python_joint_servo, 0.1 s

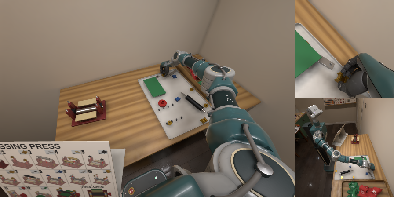R joints 74 45 -88 38 109 -41 -31, 709 -421 824, 0 0 -100, 98 22 0, 19, tips 15 30 124, 21 64 125, 4 63 126, -13 60 122, -28 62 109. Torso joints 676. Base. Head -23 52. Camera 124 -34 1390, 57 -24 -79, -39 -92 0
arm.servo_j([1.283, 0.790, -1.531, 0.657, 1.897, -0.718, -0.539])
arm.gripper.move(0.019)
arm.move_thumb(0.015, 0.030, 0.124)
arm.move_index(0.021, 0.064, 0.125)
arm.move_middle(0.004, 0.063, 0.126)
arm.move_ring(-0.013, 0.060, 0.122)
arm.move_little(-0.028, 0.062, 0.109)
torso.move(0.676)
base.move(0.000, 0.000, 0.000)
head.move(-0.399, 0.906)

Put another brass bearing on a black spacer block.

arm.gripper.move(0.017)
arm.move_thumb(0.015, 0.033, 0.123)
arm.move_index(0.021, 0.065, 0.125)
arm.move_middle(0.004, 0.061, 0.125)
arm.move_ring(-0.013, 0.058, 0.122)
arm.move_little(-0.028, 0.060, 0.109)
